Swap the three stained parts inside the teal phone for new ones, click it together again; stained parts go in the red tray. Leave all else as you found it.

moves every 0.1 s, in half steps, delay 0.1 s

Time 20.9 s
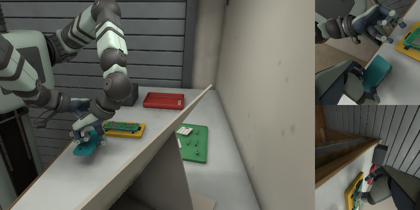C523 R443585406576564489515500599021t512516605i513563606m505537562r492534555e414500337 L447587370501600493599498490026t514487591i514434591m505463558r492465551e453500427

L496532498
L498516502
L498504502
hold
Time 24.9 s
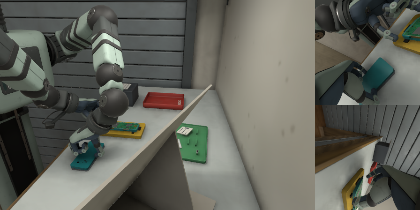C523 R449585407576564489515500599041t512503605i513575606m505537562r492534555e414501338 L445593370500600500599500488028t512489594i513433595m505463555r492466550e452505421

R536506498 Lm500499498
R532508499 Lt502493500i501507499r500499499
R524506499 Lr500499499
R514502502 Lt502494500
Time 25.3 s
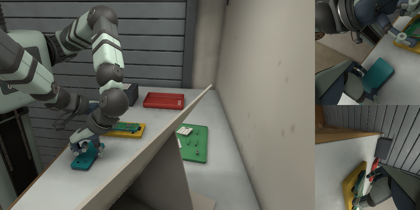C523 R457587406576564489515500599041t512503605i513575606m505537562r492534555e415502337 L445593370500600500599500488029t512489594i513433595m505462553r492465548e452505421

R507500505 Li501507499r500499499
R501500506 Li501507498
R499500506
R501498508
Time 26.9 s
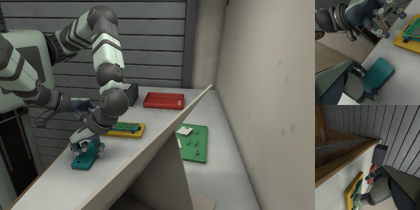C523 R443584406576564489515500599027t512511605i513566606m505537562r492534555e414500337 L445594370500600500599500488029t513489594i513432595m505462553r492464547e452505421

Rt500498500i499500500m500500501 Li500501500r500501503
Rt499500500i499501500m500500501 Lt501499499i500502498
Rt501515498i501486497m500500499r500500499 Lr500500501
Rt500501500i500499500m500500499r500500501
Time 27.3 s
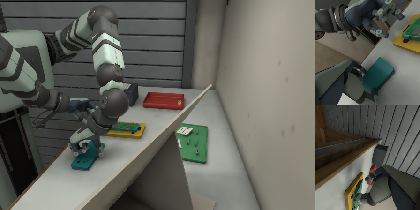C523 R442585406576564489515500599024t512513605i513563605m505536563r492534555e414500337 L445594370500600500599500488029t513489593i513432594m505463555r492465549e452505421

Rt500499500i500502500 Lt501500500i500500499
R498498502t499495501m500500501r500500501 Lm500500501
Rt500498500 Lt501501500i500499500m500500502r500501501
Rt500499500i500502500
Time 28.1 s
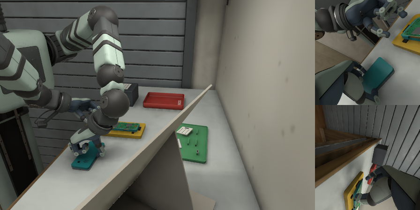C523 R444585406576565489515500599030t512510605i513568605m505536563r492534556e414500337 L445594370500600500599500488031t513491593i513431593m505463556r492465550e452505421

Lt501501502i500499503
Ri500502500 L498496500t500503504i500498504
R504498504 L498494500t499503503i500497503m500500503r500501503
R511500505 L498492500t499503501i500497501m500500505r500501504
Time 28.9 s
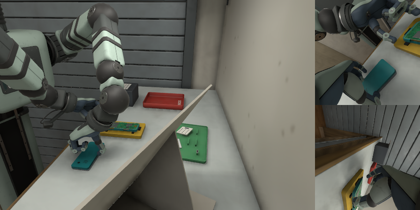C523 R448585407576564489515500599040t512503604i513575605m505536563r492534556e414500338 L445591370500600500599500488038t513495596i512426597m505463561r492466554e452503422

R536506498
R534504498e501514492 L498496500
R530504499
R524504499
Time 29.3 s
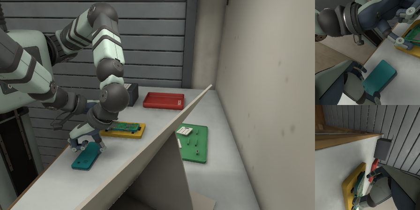C523 R456587406576564489515500599040t512503604i513575605m505536563r492534556e415502337 L446590370499600500599501488039t513496596i512426597m505463562r492466556e452503422

R514504502
R505502506
R499500508
R499498508
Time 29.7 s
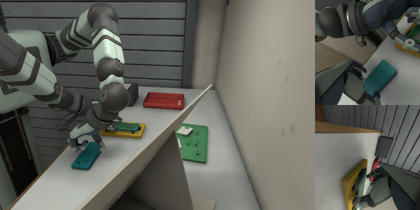C523 R459588407576565489515500599040t512503604i513575605m505536563r492534556e415503337 L446590370499600500599501488039t513496596i512426597m505463562r492466556e452503422

R499498506
R499498506
hold
hold
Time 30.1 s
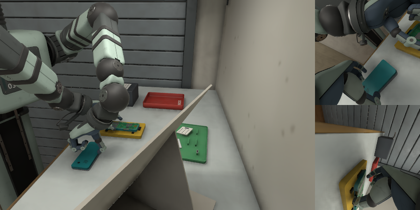C523 R459587408576564489515500599040t512503604i513575605m505536563r492534556e416503338 L446590370499600500599501488039t513496596i512426597m505463562r492466556e452503422

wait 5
R500500502
R500500504
hold
R498498502
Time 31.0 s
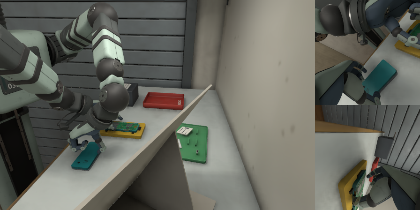C523 R459588408576564489515500599040t512503604i513575605m505536563r492534556e416503339 L446590370499600500599501488039t513496596i512426597m505463562r492466556e452503422

hold
R496498500
R495498494
R493496491
R483492494
R472488499
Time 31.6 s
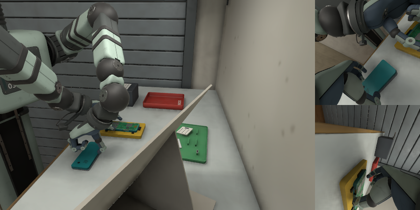C523 R459587407576564489515500599040t512503604i513575605m505536563r492534556e415503338 L446590370499600500599501488039t513496596i512426597m505463562r492466556e452503422

R462488500
R454488501
R448492500
R448496500
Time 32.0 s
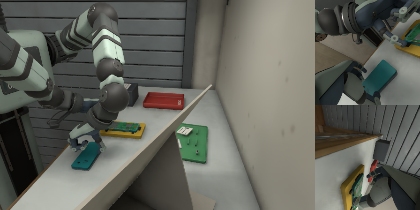C523 R451585407576564489515500599040t512503604i513575605m505536563r492534556e414500337 L446590370499600500599501488039t513496596i512426597m505463562r492466556e452503422

R460500500e502506496
R474500501e502506496
R486500502e502504496 L498500502
Re500502498
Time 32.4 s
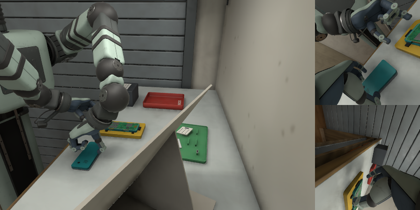C523 R443585406576564489515500599040t512503604i513575605m505536563r492534556e414500337 L446590370499600500599501488039t513496596i512426597m505463562r492466556e452503422

hold
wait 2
Lt500501502i500498503
Lt500505506i500493506
Lt501511507i500491507
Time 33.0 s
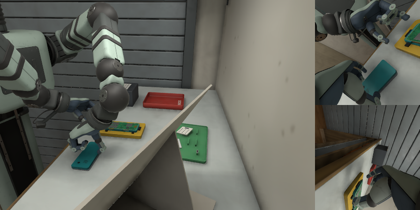C523 R442585406576564489515500599040t512503604i513575605m505536563r492534556e414500337 L445590370499600500599501488040t513496597i512425598m505463562r492466556e452503422

Lt502513505i500491504
Lt501509501i501494501
Lt499504500i500496500
Lt499502500
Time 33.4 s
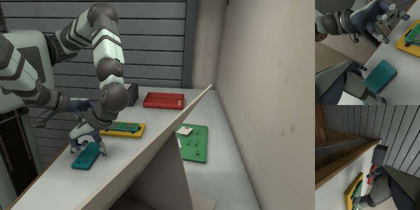C523 R442585406576564489515500599040t512503604i513575605m505536563r492534556e414500337 L445590370499600500599501488058t514509603i513413604m505463562r492466556e452503422

Lt499501500
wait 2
L498502504t500498500i501501500
L499506506500502500500t500495501i501504501
L499508508t500492501i500507501
L499508508500502500500t500490501i500510501
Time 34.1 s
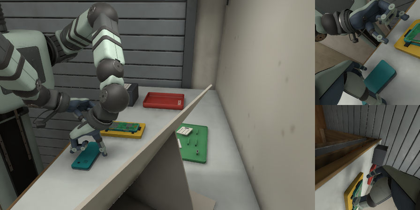C523 R442585406576564489515500599040t512503604i513575605m505536563r492534556e414500337 L446591371499600500599501488058t513508604i513413604m505463562r492466556e452503422

Lt500489500i500511500
Lt500489500i500511500
Lt500489500i500511500
Lt500493500i500506500
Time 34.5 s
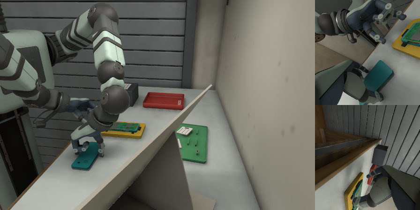C523 R443585406576564489515500599040t512503604i513575605m505536563r492534556e414500337 L446592372499600500599501487040t513497604i513426605m505463562r492466556e452503422

Lt500494500i500506500
Lt499500500i500501500
Lt500496500i500506500m500500499r500500499
Lt500491499i500510499m500500497r500500497
Lt501488499i501512499
L498502502i501510499m500500497
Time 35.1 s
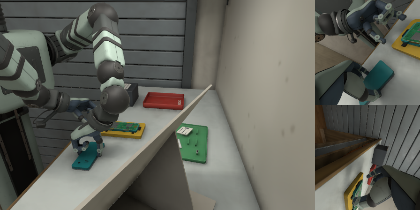C523 R442585406576564489515500599040t512503604i513575605m505536563r492534556e414500337 L446592372499600500599501487031t513491604i512433605m505463561r492466554e452503422

Lt500487499i501512499m500500497r500500498
Lr500500498
Lm500500497r500500498
hold
L498498500m500500498r500500498
L498492500m500500498
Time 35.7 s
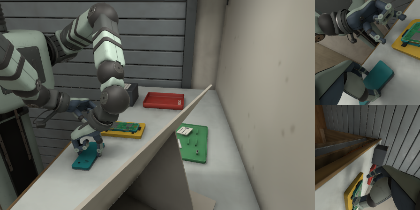C523 R442585406576564489515500599040t512503604i513575605m505536563r492534556e414500337 L446592372499600500599501487030t513491604i512433605m505463556r492466551e452503422

L498488500
L498484502m500500498r500499498
L498486502
hold
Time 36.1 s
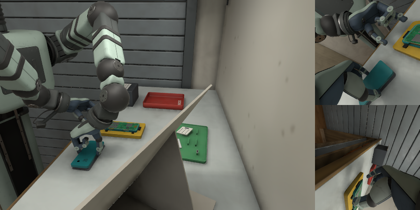C523 R443585406576564489515500599040t512503604i513575605m505536563r492534556e414500337 L445590372499600500599501487030t512491604i512433605m505463554r492466549e452502423

hold
Lm500499499r500499499
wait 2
L498484502
L503468506500498498500
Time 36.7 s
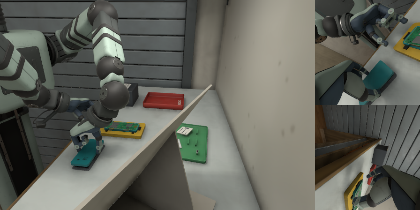C523 R443585406576564489515500599040t512503604i513575605m505536563r492534556e414500337 L446589372499600500599501487031t512491604i512433605m505462553r492464547e452502423

L520458520500488498500
R498498502 L540460538500474500500
L562472554500458502500e541494580
L577488564500448502500
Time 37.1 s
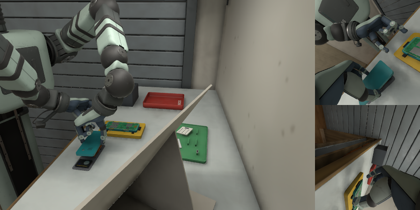C523 R442585406576564489515500599040t512503604i513575605m505536563r492534556e414500337 L450582375500600500600500496031t512491604i512433605m505462552r492464547e453497430

L582498570500444500500
L580498568500444500500
L576496570502444500500
L572498573502444500500
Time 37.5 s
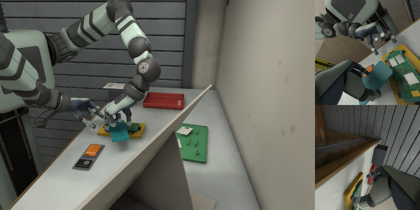C523 R443585407576565489515500599040t512503604i513575605m505536563r492534556e414500337 L467580389499600500594501535031t512491604i512433605m505462552r492464547e461497450

L565500579500440500500
L558498586500434500500e500516615
L548498593500430500500
L540498594500428500500
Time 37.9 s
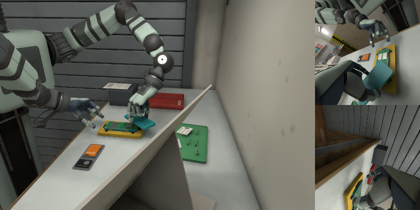C523 R443585406576565489515500599040t512503604i513575605m505536563r492534556e414500337 L481581406499600500570501572031t512491604i512433605m505462552r492464547e463499472

L534504589500428500500
L529512579500430500500
L521528560502452500500
L514540541502476500500
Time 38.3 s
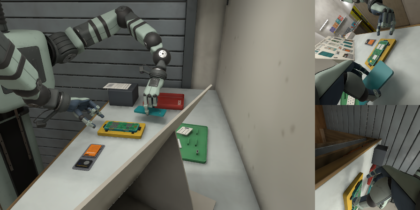C523 R443584407576564489515500599040t512503604i513575605m505536563r492534556e414500337 L489582425499600499524501597031t512491604i512433605m505462552r492464547e456503497

L508538519
L501526506500498498500
L498512500
hold
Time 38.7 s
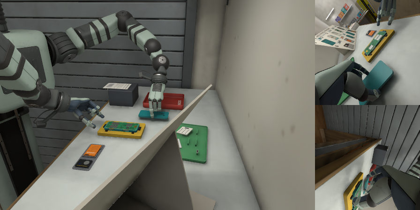C523 R443585407576565489515500599040t512503604i513575605m505536563r492534556e414500337 L491589431499600500513500599031t512491604i512433605m505462552r492464547e456507500

L496498498500500500500
hold
hold
hold
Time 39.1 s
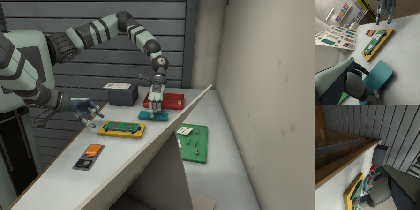C523 R443585407576565489515500599040t512503604i513575605m505536563r492534556e414500337 L491590430499600500513500599031t512491604i512433605m505462552r492464547e456507500

L498498500
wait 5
L498498496
hold
hold
hold
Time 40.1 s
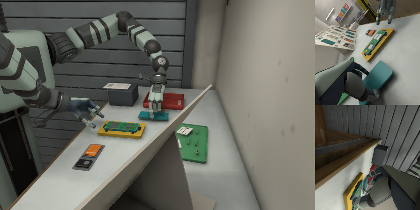C523 R443585407576564489515500599040t512503604i513575605m505536563r492534556e414500337 L491590430499600500513500599031t512491604i512433605m505462552r492464547e456507500

L498504500
L498510500
L498510500
L498508500t500490499i501509499
Lt500497500i500503500
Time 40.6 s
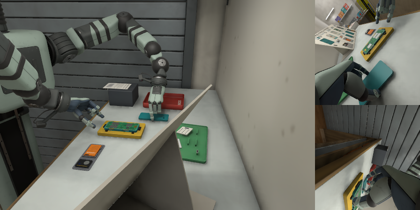C523 R443585407576565489515500599040t512503604i513575605m505536563r492534556e414500337 L491592430499600500513500599031t512491604i512433605m505462552r492464547e456508500

Lt500501500i500499500
hold
Lt500501500
Lt500502500i500499500
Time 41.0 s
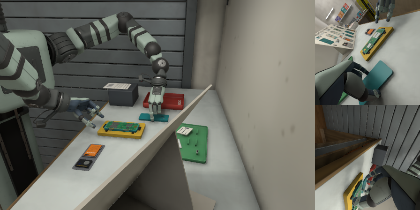C523 R443585407576564489515500599040t512503604i513575605m505536563r492534556e414500337 L491592430499600500513500599032t512491604i512431605m505462552r492464547e457508500

Lt500504500i500498500
Lt500506500i500496500
Lt500507500
Lt500507500i500498500
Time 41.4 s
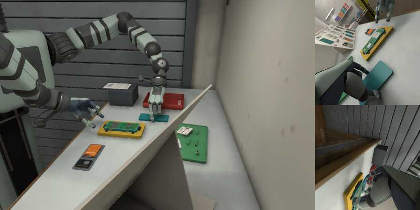C523 R443585407576564489515500599040t512503604i513575605m505536563r492534556e414500337 L491592430499600500513500599035t512493604i512429605m505462552r492464547e457508500

hold
L496496500
L496490500t501500500i501500500m500501510r500502509
L498482498t501493500i501505500m500501509r500502508
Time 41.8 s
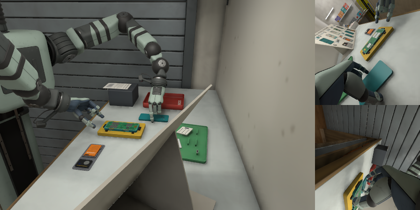C523 R443585407576564489515500599040t512503604i513575605m505536563r492534556e414500337 L491592430499600500513500599041t512498605i512427605m505462552r492464547e456508500

L498476498t500488500i501510500m500501505r500501504
L498474498t500499500i500499500m500500503r500500503
L498478498t500501500i500496500
hold
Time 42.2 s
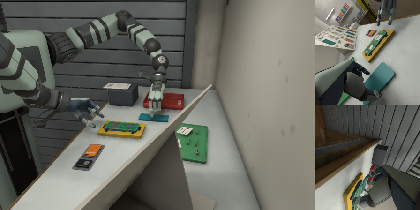C523 R443585407576564489515500599040t512503604i513575605m505536563r492534556e414500337 L491588430499600500513500599030t513491605i513433606m505464560r492466553e455506500

Li500497500
L498498500
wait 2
Lt500502500i500498500
Lt500507500i500493500
Lt500510500i500488499
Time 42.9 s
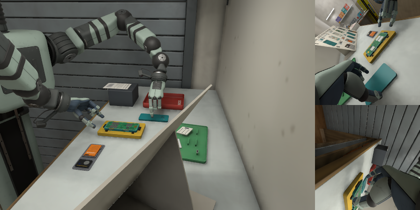C523 R443585407576564489515500599040t512503604i513575605m505536563r492534556e414500337 L491587430499600500513500599037t513495605i513426606m505464562r492466556e455506501

Lt500510500i500487499
Lt500508499
Lt500507499i500496499
hold
